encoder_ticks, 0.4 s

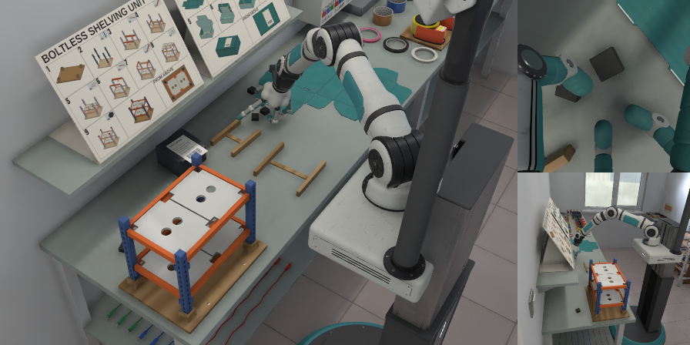R joints 35 68 69 23 23 132, 686 -390 32, 38 -8 -92, -92 10 -38, 40, tips 0 -28 132, 109 -35 133, 16 22 133, -17 22 133, -113 -37 129. Torso joints 824. Base. Camera -273 1051 1417, 41 -59 -70, -82 -57 1
2445,2825,2832,2307,2314,3554,40,0,-28,132,109,-35,133,16,22,133,-17,22,133,-113,-37,129,824,0,0,2048

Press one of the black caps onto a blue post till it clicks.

2456,2868,2767,2312,2328,3598,40,0,-29,133,113,-37,129,16,23,132,-17,22,133,-113,-37,129,824,0,0,2048
